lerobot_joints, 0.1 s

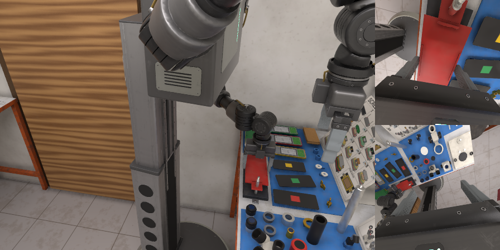R joints 133 34 -123 138 -60 19 -171, 380 -240 481, 0 0 -100, 0 -100 0, 110. L joints -14 13 -39 111 23 -92 116, 256 153 56, 0 0 -100, 99 15 0, 87. Torso joints 929. Base. Camera 267 -738 775, -28 80 -53, 94 34 1
{"right_j1.pos": 133.1, "right_j2.pos": 34.4, "right_j3.pos": -123.2, "right_j4.pos": 138.4, "right_j5.pos": -60.1, "right_j6.pos": 18.5, "right_j7.pos": -171.4, "right_grip.pos": 100, "left_j1.pos": -13.9, "left_j2.pos": 12.9, "left_j3.pos": -38.6, "left_j4.pos": 111.0, "left_j5.pos": 22.8, "left_j6.pos": -92.5, "left_j7.pos": 116.3, "left_grip.pos": 79, "t1.pos": 929.0, "forward.pos": 0.0, "left.pos": 0.0, "turn_left.pos": 0.0}

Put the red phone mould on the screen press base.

{"right_j1.pos": 133.1, "right_j2.pos": 34.4, "right_j3.pos": -123.2, "right_j4.pos": 138.4, "right_j5.pos": -60.1, "right_j6.pos": 18.5, "right_j7.pos": -171.4, "right_grip.pos": 100, "left_j1.pos": -15.2, "left_j2.pos": 10.5, "left_j3.pos": -35.7, "left_j4.pos": 106.3, "left_j5.pos": 22.5, "left_j6.pos": -87.9, "left_j7.pos": 113.4, "left_grip.pos": 71, "t1.pos": 929.1, "forward.pos": 0.2, "left.pos": 0.0, "turn_left.pos": 0.0}
